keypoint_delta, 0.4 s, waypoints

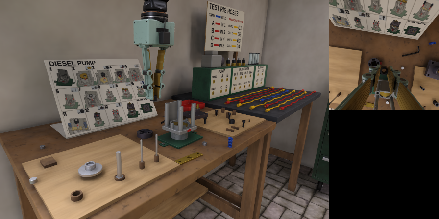R -40 137 748, -2 100 2, 72 0 70, 23. Camera 283, 0 26 97, 100 -1 0

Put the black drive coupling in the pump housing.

R581496444512501501499501489
